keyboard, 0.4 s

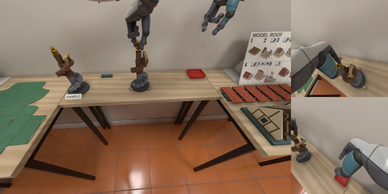R 303 128 553, -27 96 -12, -40 0 92, 22, tips 21 28 153, 23 88 155, 9 54 93. L -35 178 501, -3 100 2, 75 3 -67, 9, tips 22 -37 153, 23 -79 154, 9 -55 79. Base. Camera 433, 0 73 68, 100 0 0

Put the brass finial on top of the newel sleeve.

L> f6 x9
